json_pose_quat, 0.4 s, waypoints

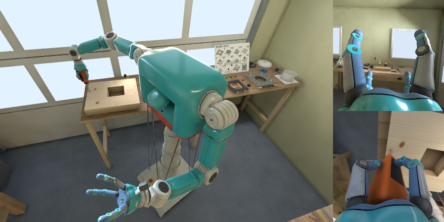R 321 -749 201, 4 -2 -100, -53 85 -4, 35, tips 0 -24 121, 25 0 121, 0 25 121, -23 0 121. L 513 283 419, 82 -23 51, -55 -52 65, 126, tips 0 73 123, 73 0 123, 0 -73 123, -73 0 123. Base. Camera 444 493 910, -44 -56 -70, -81 59 3
{"right": {"position": [0.321, -0.749, 0.201], "rotation": [0.015, -0.274, 0.961, -0.015], "gripper": 0.035, "thumb": [0.000, -0.024, 0.121], "index": [0.025, 0.000, 0.121], "middle": [0.000, 0.025, 0.121], "ring": [-0.023, 0.000, 0.121]}, "left": {"position": [0.513, 0.283, 0.419], "rotation": [0.468, 0.472, 0.141, 0.734], "gripper": 0.126, "thumb": [0.000, 0.073, 0.123], "index": [0.073, 0.000, 0.123], "middle": [0.000, -0.073, 0.123], "ring": [-0.073, 0.000, 0.123]}, "base": [0.000, 0.000, 0.000]}

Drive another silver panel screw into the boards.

{"right": {"position": [0.319, -0.749, 0.210], "rotation": [0.013, -0.267, 0.964, -0.013], "gripper": 0.020, "thumb": [0.000, 0.007, 0.101], "index": [-0.016, 0.000, 0.090], "middle": [0.000, -0.017, 0.090], "ring": [0.018, 0.000, 0.089]}, "left": {"position": [0.515, 0.279, 0.419], "rotation": [0.467, 0.473, 0.140, 0.734]}, "base": [0.000, 0.000, -0.001]}
